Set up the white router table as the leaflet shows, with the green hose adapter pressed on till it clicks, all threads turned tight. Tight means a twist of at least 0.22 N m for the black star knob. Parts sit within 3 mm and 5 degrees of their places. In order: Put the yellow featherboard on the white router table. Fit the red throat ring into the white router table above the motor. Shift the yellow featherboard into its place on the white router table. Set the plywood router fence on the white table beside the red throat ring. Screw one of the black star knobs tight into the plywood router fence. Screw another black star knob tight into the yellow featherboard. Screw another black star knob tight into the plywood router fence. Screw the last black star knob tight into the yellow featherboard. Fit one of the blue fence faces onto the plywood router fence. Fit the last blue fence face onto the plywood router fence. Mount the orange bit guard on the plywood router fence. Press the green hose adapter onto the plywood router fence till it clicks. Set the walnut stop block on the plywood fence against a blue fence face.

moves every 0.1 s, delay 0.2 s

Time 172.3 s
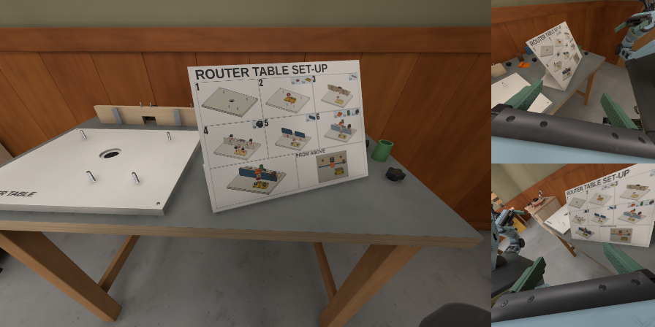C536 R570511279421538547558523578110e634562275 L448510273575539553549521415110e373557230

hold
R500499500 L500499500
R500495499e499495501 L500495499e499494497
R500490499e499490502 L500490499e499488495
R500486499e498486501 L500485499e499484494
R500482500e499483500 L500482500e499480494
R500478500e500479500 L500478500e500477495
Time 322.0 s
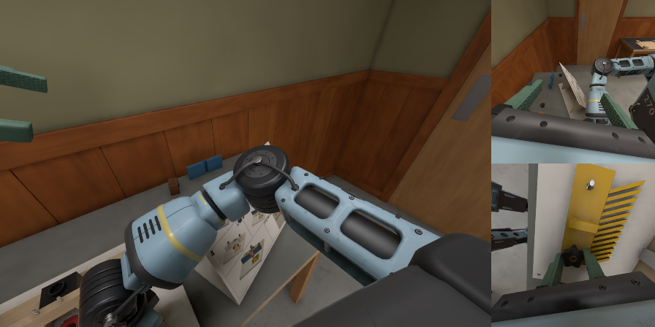C536 R446637281500600500424500565038e509553313 L436516306575540553549520415110e367558242

R500500500499556499500
R500500500500557499500
R500500500500554499500
R500500500500493500500
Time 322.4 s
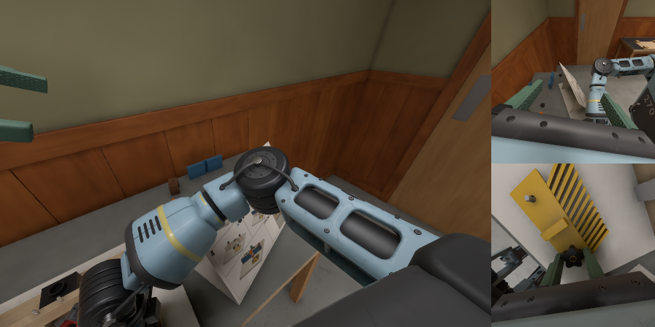C536 R446637281500600500497500600037e509554312 L436516306575540553549520415110e367558242

hold
hold
hold
hold
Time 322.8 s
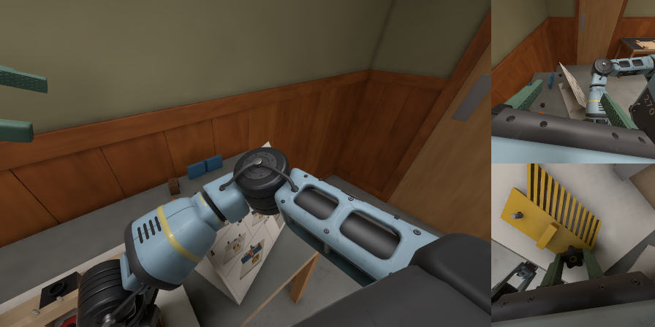C536 R446637281500600500501500600037e509554312 L436516306575540553549520415110e367558242

R500500500500514500500
R501500500499526500500
R501500500499521500500
R500500500500510500500
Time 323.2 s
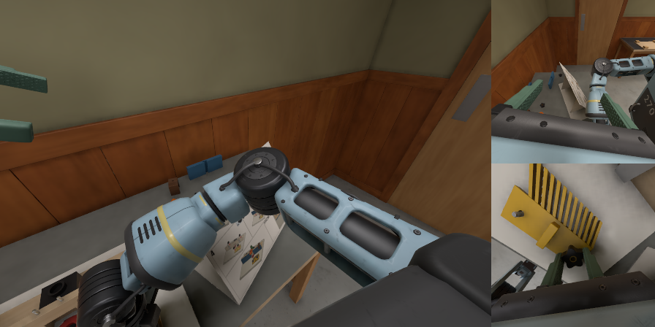C536 R446637281500600500513500599038e509554313 L436516306575540553549520415110e367558242

hold
hold
R500500500500502500516
hold
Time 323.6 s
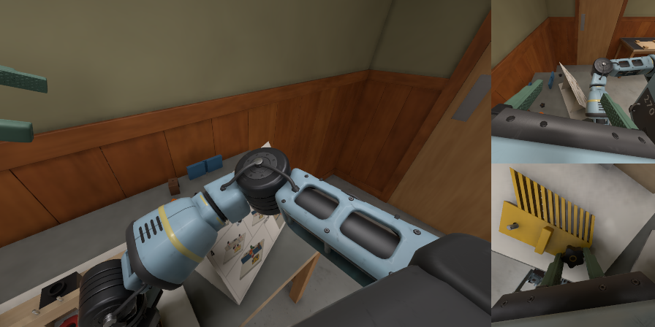C536 R446637281500600500525500597038e509554313 L436516306575540553549520415110e367558242

hold
hold
R500498500
R501487501
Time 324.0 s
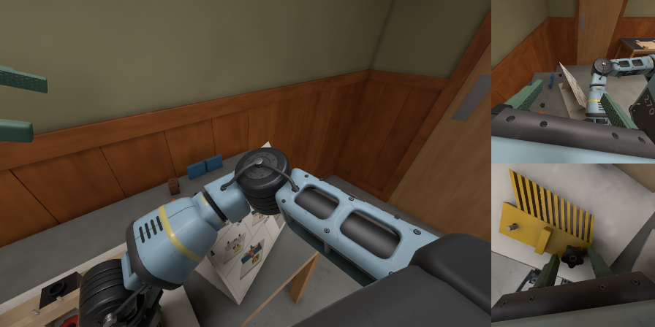C536 R446637281500600500526500596054e509554313 L436516306575540553549520415110e367558242

R503473502
R508460503
R514453505
R517450507
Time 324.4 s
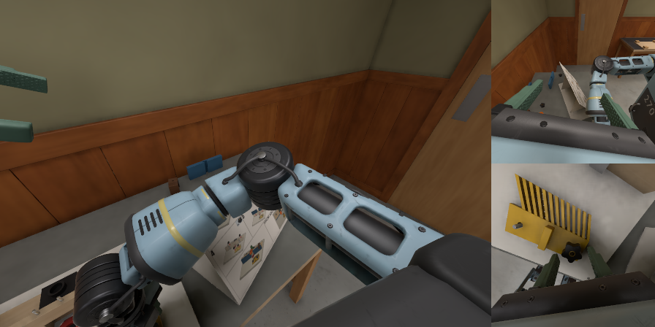C536 R447629282500600500527500596054e512547315 L436516306575539553549520415110e367558242

R518449507e522467509
R519449507e522467507
R519450507
R518450507500500499500
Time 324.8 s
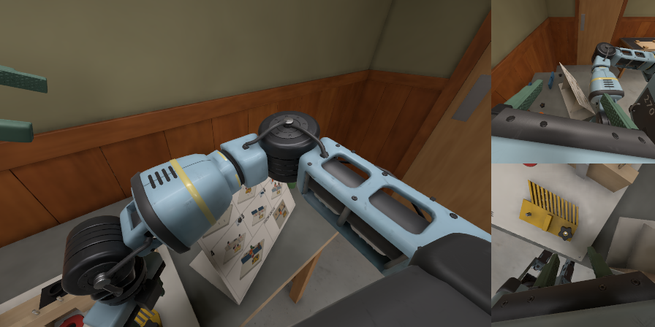C536 R454607284499600500527500596054e522533319 L436516306575539553549520415110e367558242

R518449507
R518450507
R519451509
R523457517
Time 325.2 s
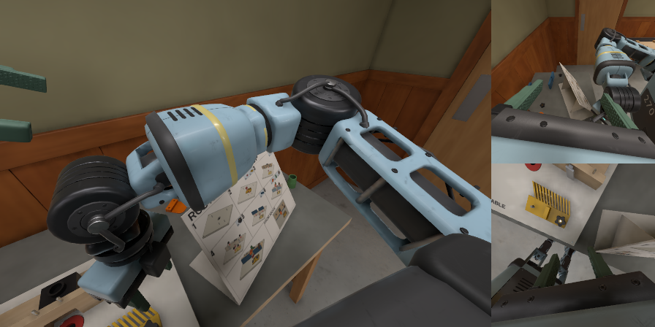C536 R462584287500600500526500596054e532522320 L436516305575539553549520415110e367558242

R527466527
R527481537
R525494545
R517502551e527508506
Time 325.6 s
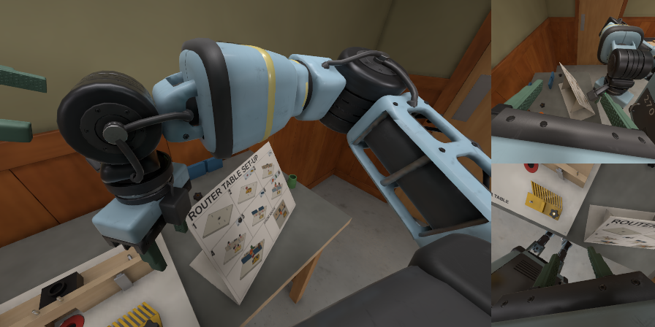C536 R473567296499600500526500596054e547517322 L436516305575539553549520415110e367558242

R507504553
R500505550501500500500
R497508544
R497510529
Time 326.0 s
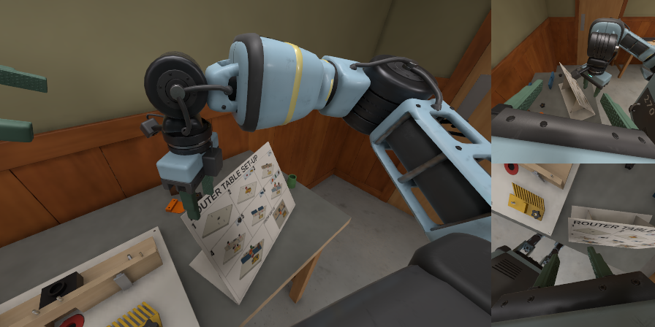C536 R480568318500600499526501596054e555522325 L436516306575539553549520415110e367558242

R498513514
R499509504
hold
R500500500
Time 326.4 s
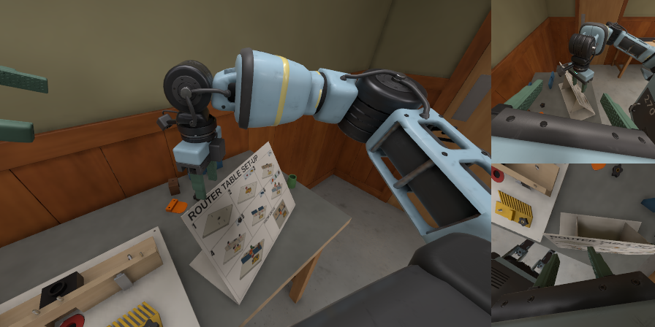C536 R479572329500600500527500596054e554525326 L436517306575540553549520415110e367558242

hold
hold
B502497500
B505492501
B508487501
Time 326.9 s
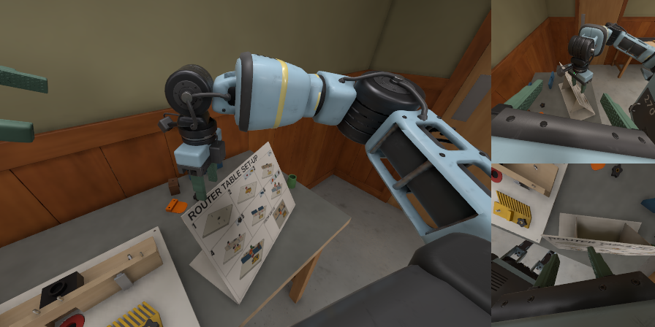C536 R479573329500600500527500596054e555525326 L436517306575539553549520415110e367558243

B511482501
B515477501
B517473502
B519470502
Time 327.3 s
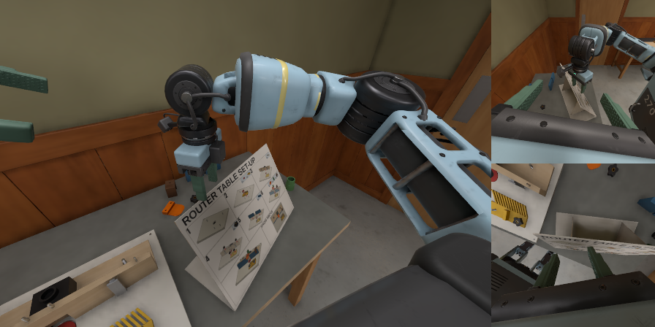C536 R479573329500600500527500596054e556525328 L436517306575539553549520415110e368558244

B521467502
B522465503
B522465503
B523464502
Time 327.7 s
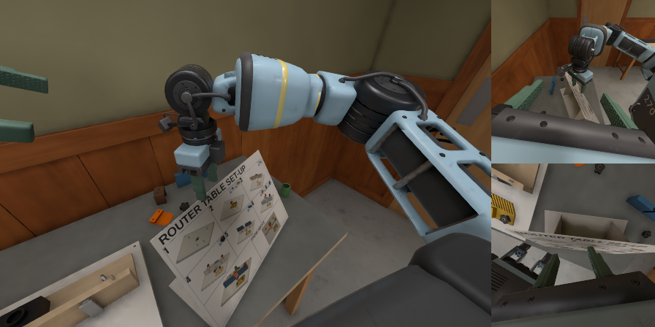C536 R479573329500600500527500596054e556525328 L436517306575539553549520415110e369558244

B523465502
B522466502
B520469502
B518471502
